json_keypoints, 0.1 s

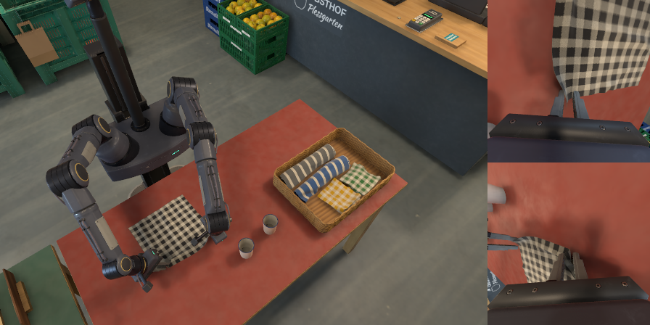R 581 -222 23, 1 54 -84, 10 -83 -54, 16. L 573 -9 22, -34 0 -94, -94 0 34, 16. Base. Camera 1092 -213 1216, -48 34 -80, 59 81 -1
{"right": {"points": [579.8, -287.0, 123.6, 578.7, -206.6, 32.7, 582.5, -236.6, 13.2]}, "left": {"points": [613.9, -9.3, 134.7, 556.6, -8.9, 27.7, 590.3, -9.0, 15.7]}, "base": [0.0, 0.0, 0.000]}

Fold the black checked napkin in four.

{"right": {"points": [579.9, -290.8, 124.5, 578.4, -211.6, 32.6, 582.1, -242.0, 13.5]}, "left": {"points": [616.5, -8.5, 136.3, 560.6, -8.3, 28.7, 594.4, -8.5, 17.0]}, "base": [-0.1, 0.0, 0.000]}
